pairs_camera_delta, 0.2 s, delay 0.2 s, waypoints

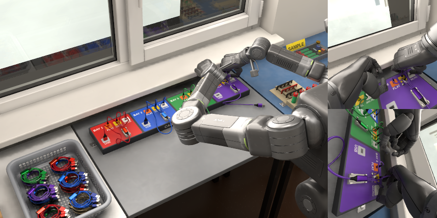R 277 -141 1844, 3 47 88, -100 -7 7, 9, tips 18 30 106, 17 64 108, 6 43 74, -10 40 66, -21 39 59. L 201 -137 1773, 27 38 88, 43 78 -46, 5, tips 18 -33 107, 18 -62 108, 6 -43 74, -10 -40 67, -22 -39 59. Base. Camera 1160, 0 -75 -67

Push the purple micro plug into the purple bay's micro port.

R: position x=+1 y=+6 z=+5 rotation rx=-0.2 ry=+0.3 rz=+0.2 grip=-1 thumb thumb_x=+0 thumb_y=+0 thumb_z=+0 index index_x=+0 index_y=+1 index_z=+0 middle middle_x=+0 middle_y=+0 middle_z=+0 ring ring_x=+0 ring_y=+0 ring_z=+0 little little_x=+0 little_y=+0 little_z=+0 | L: position x=+0 y=+0 z=+0 rotation rx=+0.0 ry=-0.1 rz=-0.3 grip=+1 thumb thumb_x=+0 thumb_y=+0 thumb_z=+0 index index_x=+0 index_y=-1 index_z=+0 middle middle_x=+0 middle_y=+0 middle_z=+0 ring ring_x=+0 ring_y=+0 ring_z=+1 little little_x=+1 little_y=+0 little_z=+1 | base forward=+0 left=+0 turn_left=+0.1
